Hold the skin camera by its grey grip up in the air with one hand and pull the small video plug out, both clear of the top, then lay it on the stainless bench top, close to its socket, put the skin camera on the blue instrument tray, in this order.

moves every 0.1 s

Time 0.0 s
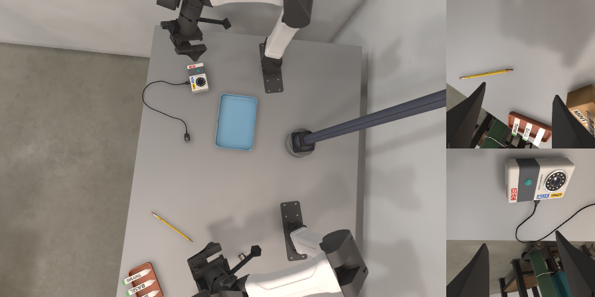C583 R470719361468589467546483413075 L491721198455588517529532410075

L500500500500500500460
R501500499498503497500 L499500502497503501460
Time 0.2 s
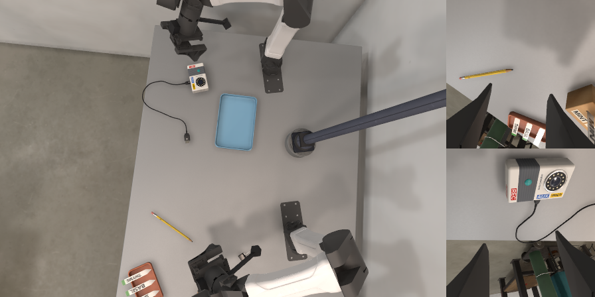C583 R470719361468589467545483412075 L491721198455588517529532410051

R502499497495509493500 L498500505492507503464
R502500496492514489500 L496499512489512504500
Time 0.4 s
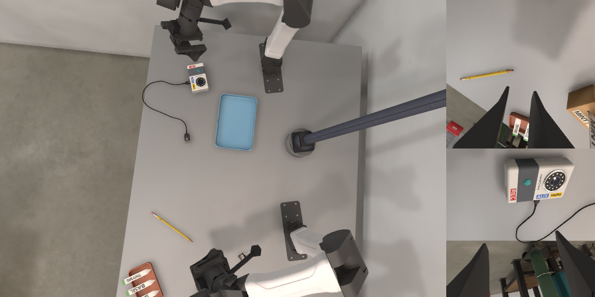C583 R471719361468589466543482412075 L491721199456588517527531409026

R502502495490519485500 L495497521486517506500
R501503495489522483500 L492491526484520508500
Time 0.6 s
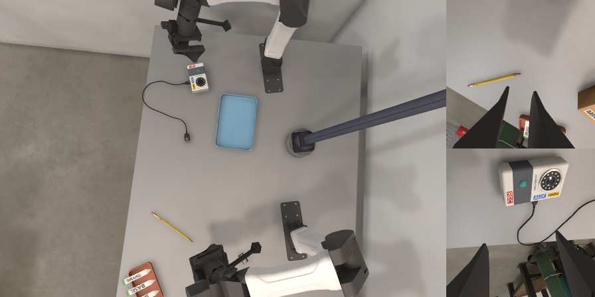C583 R471720360471589466536477410075 L490721203456588517518527406026

R502504496488524482500 L486483529483522511500
R503504496488525481500 L484482530482523512500
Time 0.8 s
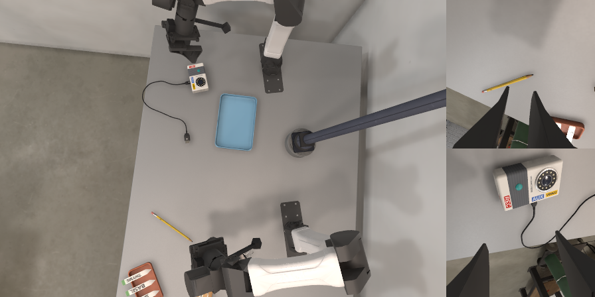C583 R471721360474590465525471408075 L489720209455588517506522403026

R503504496489525481500 L484484532482524512500
R502503496489525480500 L484485533482524512500
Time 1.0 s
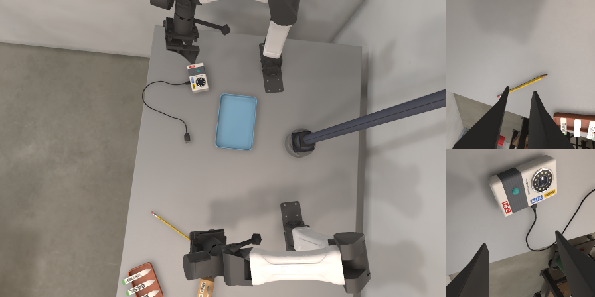C583 R471722360478590464513466407075 L489719215456588517493516402026

R502503496489526480500 L483486534483524512500
R501503496489526480500 L483485535484524513500
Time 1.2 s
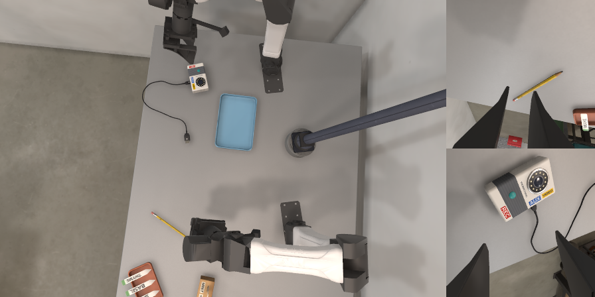C583 R471723360481591462500462408075 L488719222456588517480510402026

R502503496490526480500 L481482536484524514500
R501503495490526480500 L480481537485524515500
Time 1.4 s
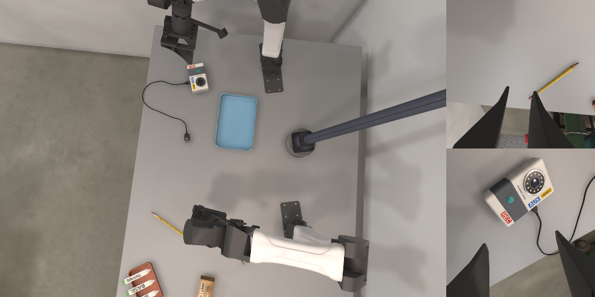C583 R472724360485591461487459410075 L488718228455588518468503405026

R500502495491526480500 L479481538485524515500
R499502496491526480500 L480483538485524515500
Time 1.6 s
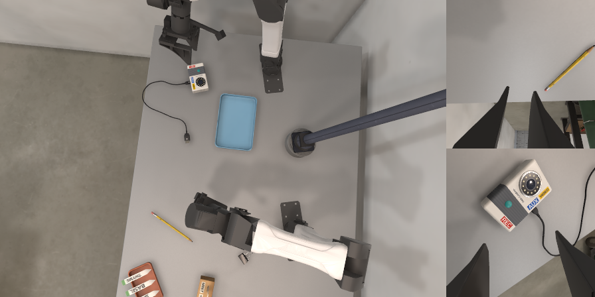C583 R472725359488591459474458413075 L487716234453586519456496410026

R499503497491527479500 L481485540485524514500
R499503497492527479500 L482487541485524514500
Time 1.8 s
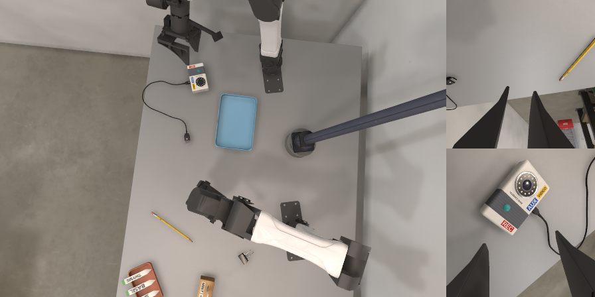C583 R472726359491590458461458418075 L486715241451585520446488417026

R499503497492527479500 L483486542486524514500
R501504496492526478500 L482485542486524514500
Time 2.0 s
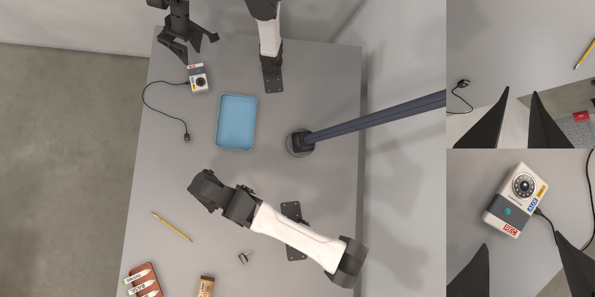C583 R472727359495590456449460424075 L486714247450584521437481425026

R503506495492526477500 L482485543487524515500
R505508495492526476500 L481486545487524515500
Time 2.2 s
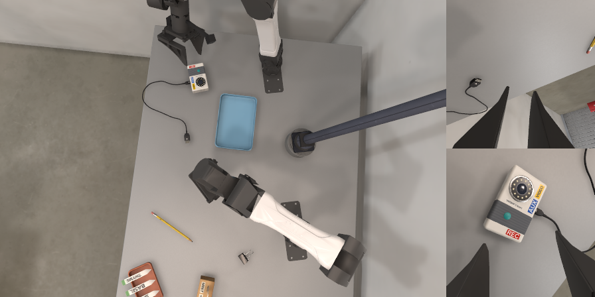C583 R473728359498589454438463431075 L485713254449583522429474434026

R506509494493526476500 L481486546487525515500
R507509494493526475500 L482486546487525515500
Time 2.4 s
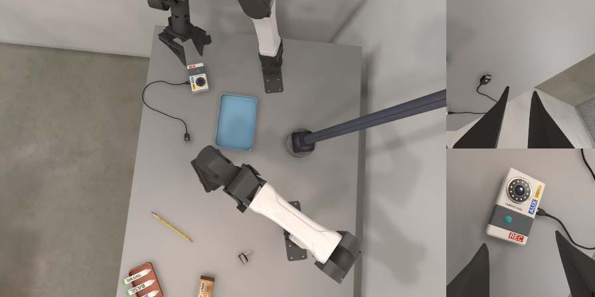C583 R473729358501588453428468438075 L484712260448582524423468445026

R508509494493526474500 L482485547487525516500
R509509494493526473500 L483485547488525516500
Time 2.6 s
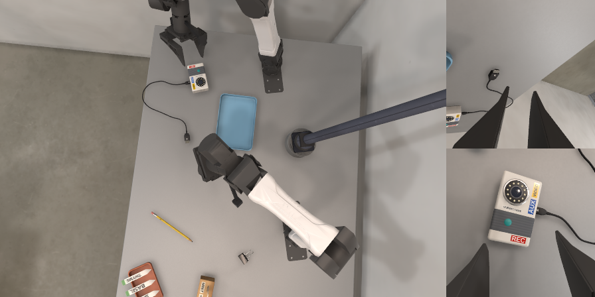C583 R473730358504587451420473447075 L483711267447581526419461457026

R509509494493526473500 L483486549489525516500
R508508495493524474500 L484487549489524516500
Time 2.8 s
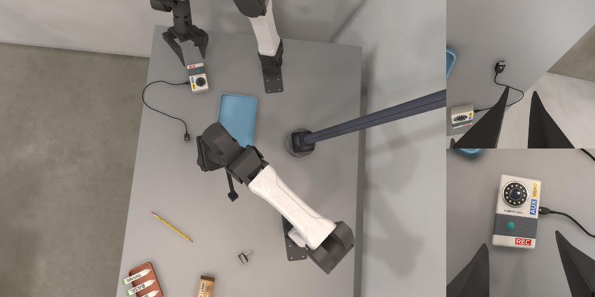C583 R473731358507586449412481456075 L482710273447580528416455469026

R507508495494523476500 L485488548490523516500
R507507495494521477500 L487488545491520515500
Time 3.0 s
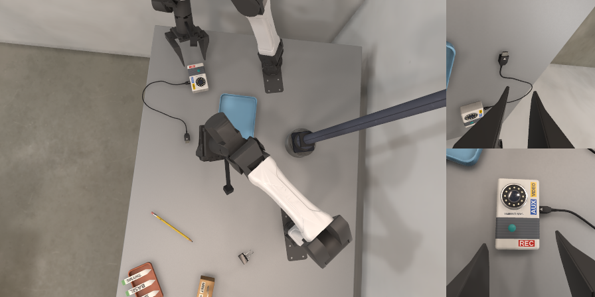C583 R473732358509584447407488464075 L482710280446578531416449481026

R507507495495518480500 L488488540493518513500
R506506495495515482500 L489489534495514512500
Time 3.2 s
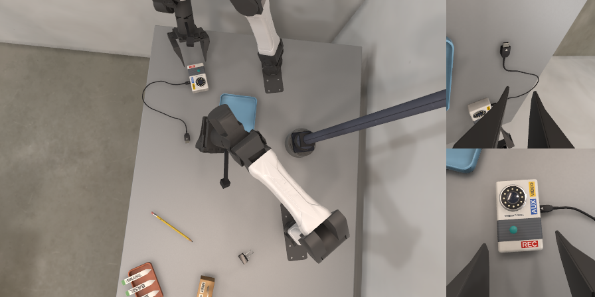C583 R474733358511583445404494471075 L481709285445577533417446490026

R506505496495512485500 L490490529496511510500
R506505497496510487500 L491491523497508509500
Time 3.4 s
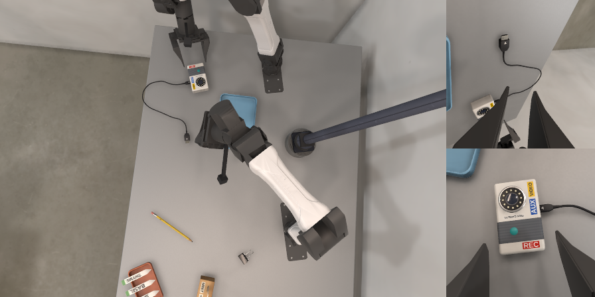C583 R474733357512582444403498475075 L481708288445576534418443495026

hold
hold
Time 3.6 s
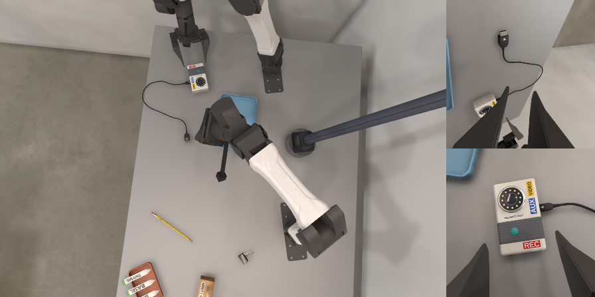C583 R474733357513582444403500478075 L481708289445576535419442498026

L492494509
hold
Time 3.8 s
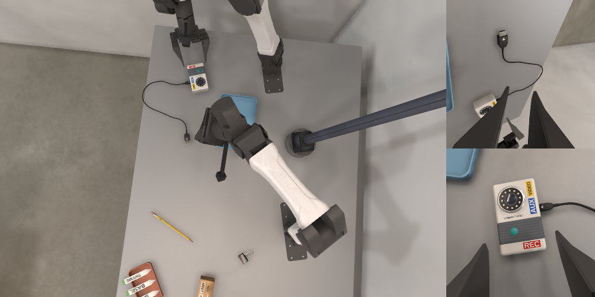C583 R474733357513582444402501478075 L481708289444576534419441499026

R502508496497503496500
R496518494499504499500
R495526491500504500500
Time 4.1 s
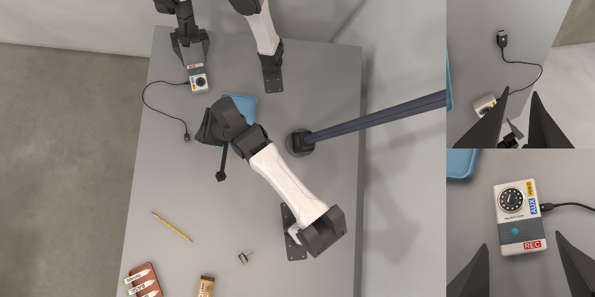C583 R474734357513582444402501479075 L481708289444576534419441499026

R496533487
R498535486500503500500
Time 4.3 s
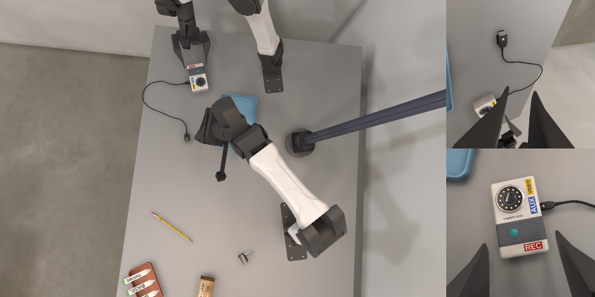C583 R474737356512582444402501480075 L481708289444576534419441499026

R500533484499502499500
R501528486498501498500
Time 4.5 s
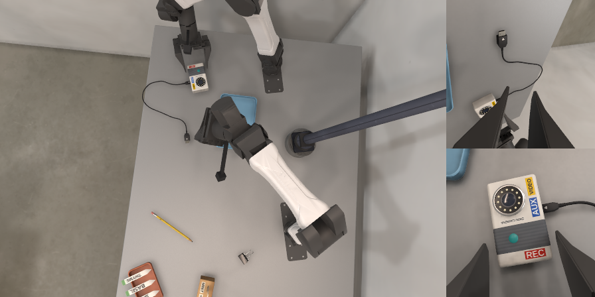C583 R475741354513582444402502480075 L481708289444576534419441499026

R501523488
R501517490
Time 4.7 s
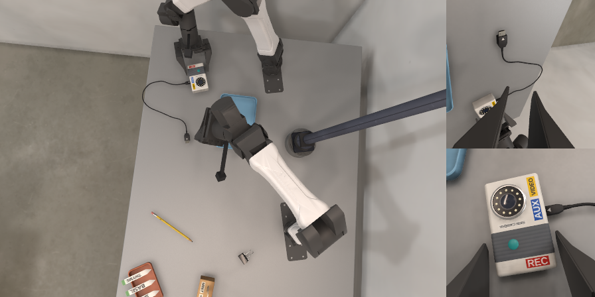C583 R475744353514582444402503480075 L481708289444576534419441499026

hold
hold
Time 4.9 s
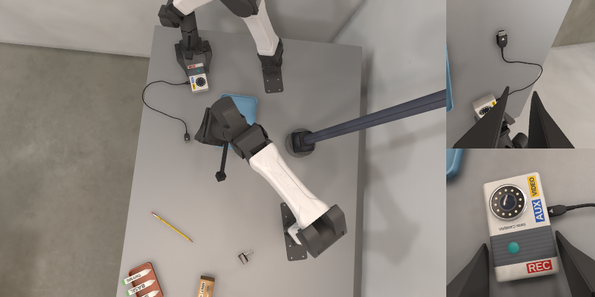C583 R476745352514582444402503480075 L481708289444576534419441499026

R499507494499501499460
R499506495498501499460
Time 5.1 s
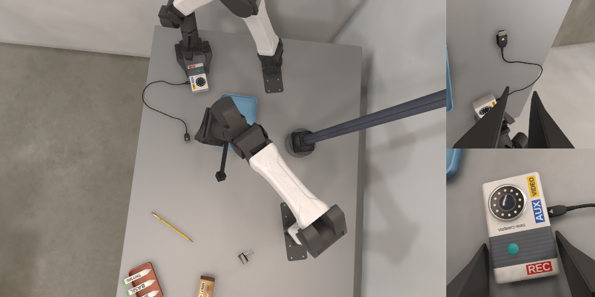C583 R476746352513582444402502480075 L481708289444576534419441499026

R500505495498501498460
R500505495
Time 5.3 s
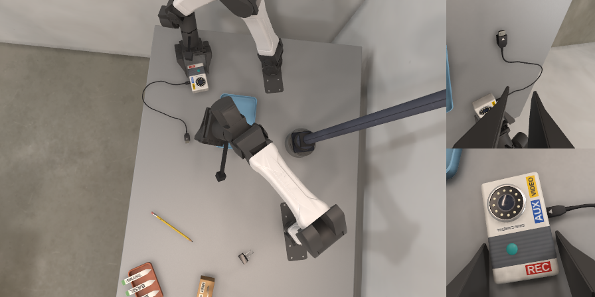C583 R475746352513582444402502480075 L481708289444576534419441499026

hold
hold
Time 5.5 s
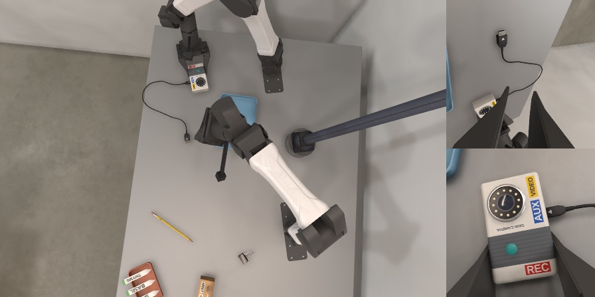C583 R475746352513582444402502480059 L481708289444576534419441499026

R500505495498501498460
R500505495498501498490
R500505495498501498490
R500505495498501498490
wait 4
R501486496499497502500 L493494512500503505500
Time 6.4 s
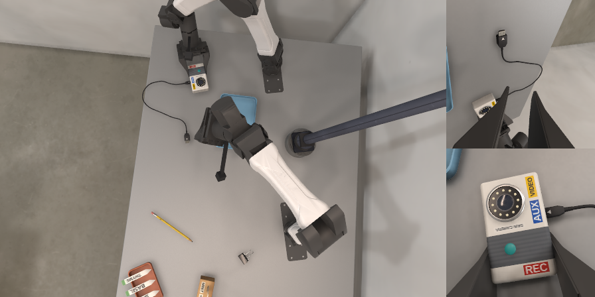C583 R475746352513582444402502480060 L481708289444575534419441499026

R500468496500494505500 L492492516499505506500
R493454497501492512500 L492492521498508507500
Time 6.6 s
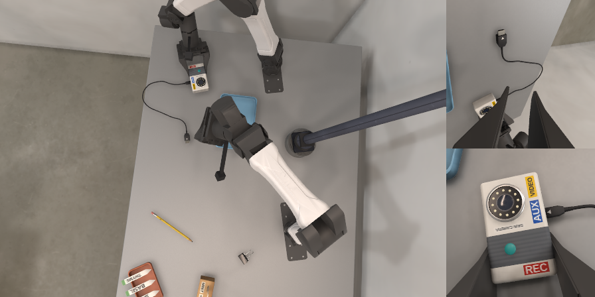C583 R476745352513582444402502479060 L481708290444575535420440501026

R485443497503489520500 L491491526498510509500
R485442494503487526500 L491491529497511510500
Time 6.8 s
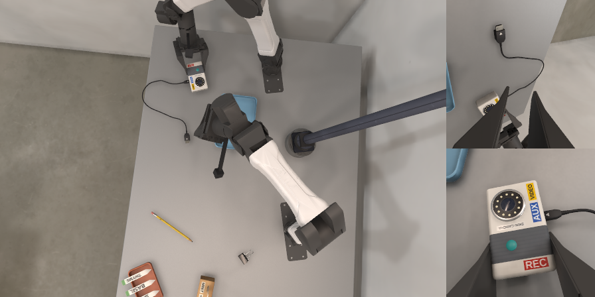C583 R473738352508584447403494475061 L480707293444575536421439505026

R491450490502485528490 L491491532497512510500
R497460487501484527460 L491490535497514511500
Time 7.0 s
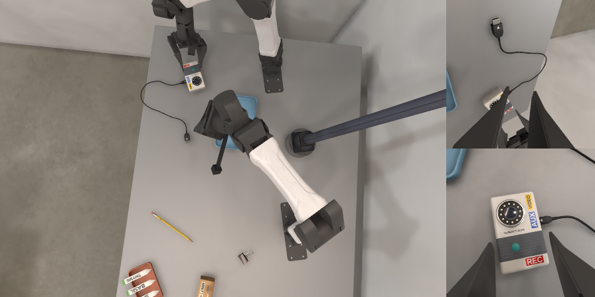C583 R471731351500586449407482469055 L480707296444574538423437511026

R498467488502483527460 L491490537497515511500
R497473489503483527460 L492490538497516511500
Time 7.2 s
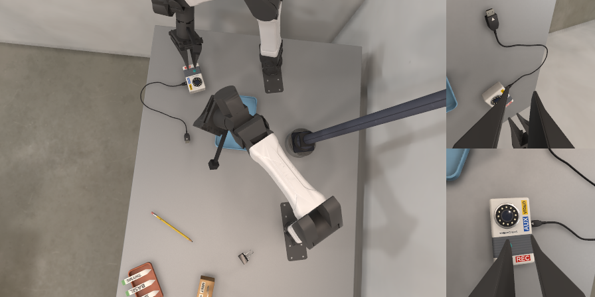C583 R471727350494586450411472463012 L480706300444573540426434517026

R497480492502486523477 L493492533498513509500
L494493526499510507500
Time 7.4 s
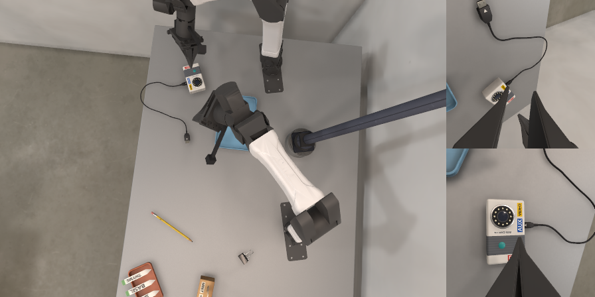C583 R471724349488586451417464457000 L479706303444572542430432522026

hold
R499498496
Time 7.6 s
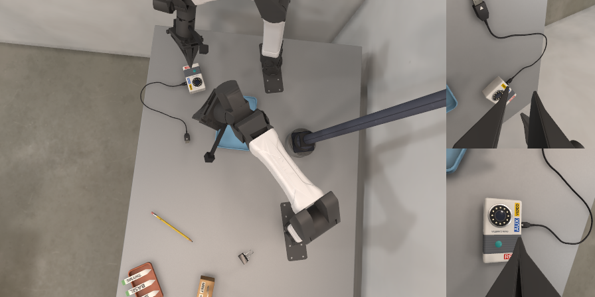C583 R470723349487586451419462455000 L479706304444571542431432524026

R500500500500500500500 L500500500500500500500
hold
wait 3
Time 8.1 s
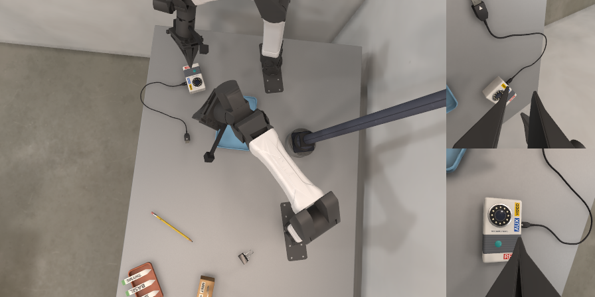C583 R470723349487586451419462455000 L479705304444571542431432525026

R500500500500501499540
R501502503500503494540
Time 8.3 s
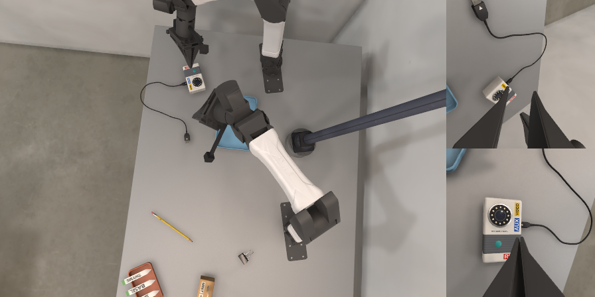C583 R470723350487586451419462456013 L479705304444571542431432525026

R502505507500506487540
R502509510499508481540
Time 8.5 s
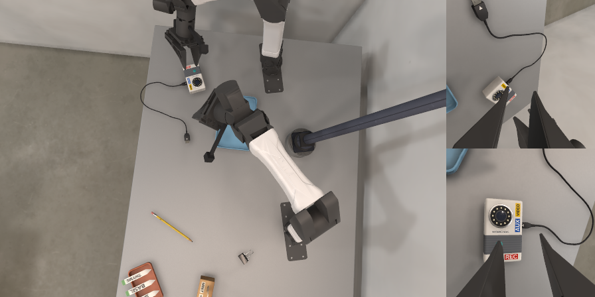C583 R471724350489586450417464457053 L479705304444571542431432525026

R502513512499510477533
R502516515499511475500
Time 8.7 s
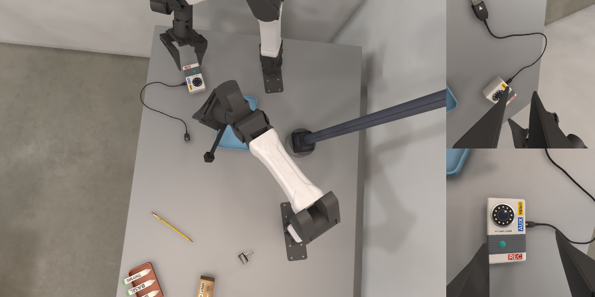C583 R470726351495586450413472460075 L479705304444571542431432525026

R503517516499512474500
R502517516499511474500
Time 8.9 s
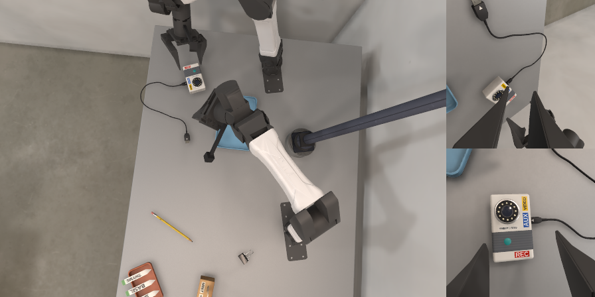C583 R470728353502586449408481465075 L479705304444571542431432525026

R501516515499510476500
R501515513499509478500
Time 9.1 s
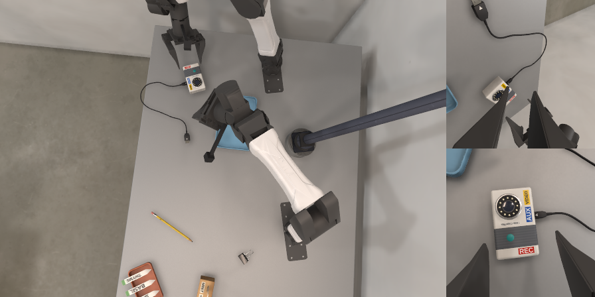C583 R470731355508585448406490468075 L479705304444571542431432525026

R502513512499508481500
R502510510499506484500
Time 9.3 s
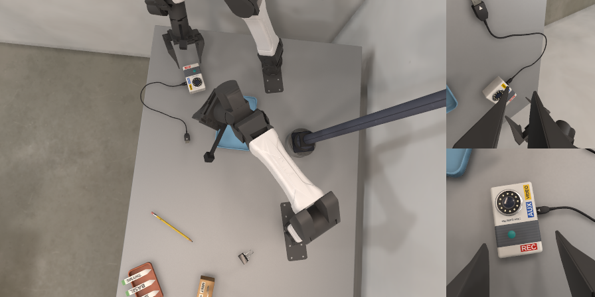C583 R469733356513584447404496471075 L479705304444571542431432525026

R501507509500505488500
R501505507500504491500
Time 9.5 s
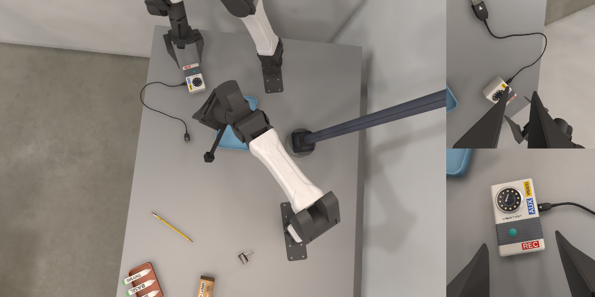C583 R469734357515583446404500473075 L479705304444571542431432525026

hold
hold
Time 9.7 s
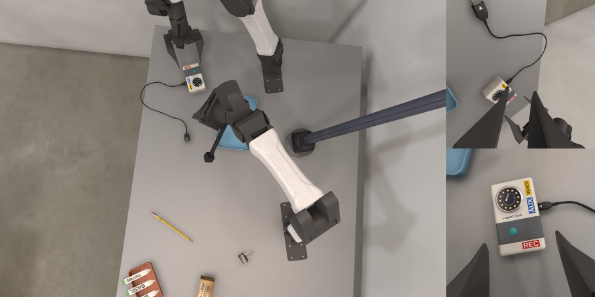C583 R470734357516582446404501473075 L479705304444571542431432525026

R498511498500502497500
R496520492499502500500
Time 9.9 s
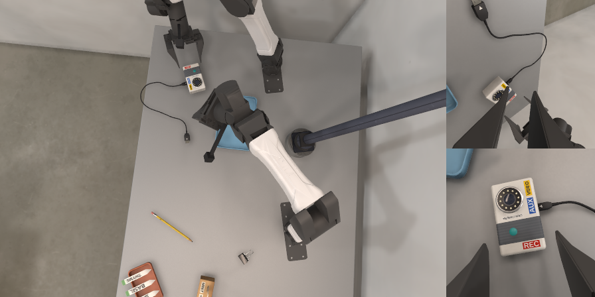C583 R470734357516582446404502474075 L479705304444571542431432525026

R498528488
R502534485499502499500
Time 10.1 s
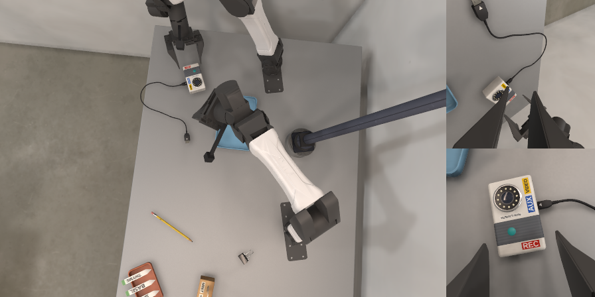C583 R470737356516583446403502474075 L479705304444571542431432525026

R504534483498501498500
R504531484
